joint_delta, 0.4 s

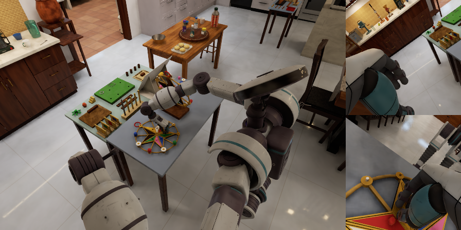R joints 89 15 -110 61 109 -95 -145, 669 -83 835, 4 -5 -100, -98 -19 -2, 1, tips 22 48 153, 34 70 155, 9 68 154. L joints 77 108 -47 118 96 -66 15, 464 582 1334, 4 0 -100, -100 0 -4, 50, tips 21 -23 153, 34 -93 155, 9 -93 155. Torso joints 549. Base. Camera -61 690 2085, 44 -54 -71, -79 -62 -2

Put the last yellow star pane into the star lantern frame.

R500500500500500500500512t500493500i500507500m500508500 L500500500500500500500501t500500500i500500500m500500500 B500500500
